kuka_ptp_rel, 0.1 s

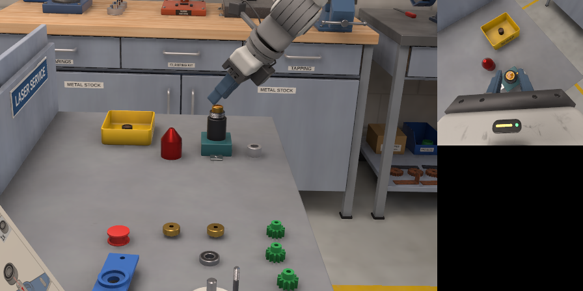R joints 23 33 107 -75 19 -82, 621 -313 117, 38 -50 -78, -79 -61 1, 35. Torso joints 525. Camera 1102 703 453, -40 -84 -37, -91 42 4

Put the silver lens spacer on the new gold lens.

PTP_REL {A1 -0.28, A2 -1.15, A3 2.12, A4 -2.74, A5 -0.23, A6 2.95}
GRIP(37.9)
